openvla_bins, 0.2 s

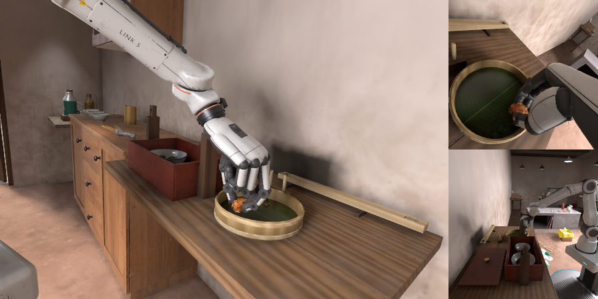R 39 116 607, -7 96 29, 87 20 -45, 19, tips 21 46 176, 34 86 178, 9 87 178, -14 57 91, -30 56 82. Base. Camera 307, 8 -97 -22

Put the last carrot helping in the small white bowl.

128 123 127 128 128 128 31 128 128 128 128 128 128 128 128 128 128 128 128 128 128 128 128 128 128
